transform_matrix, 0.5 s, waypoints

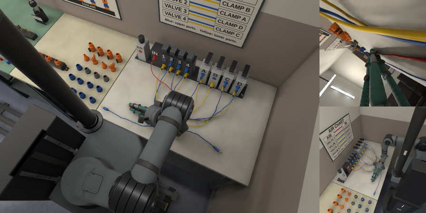R -54 374 20, -90 13 -42, 41 -6 -91, 16. Base. Camera 304 59 979, -22 35 -91, 90 43 -5
matrix: 0.147 0.412 -0.899 -0.054 0.989 -0.059 0.134 0.374 0.003 -0.909 -0.416 0.020; gripper: 0.016
base: 0.000 0.000 0.000

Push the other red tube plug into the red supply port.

matrix: 0.318 0.403 -0.858 -0.042 0.948 -0.129 0.291 0.410 0.007 -0.906 -0.423 0.069; gripper: 0.000
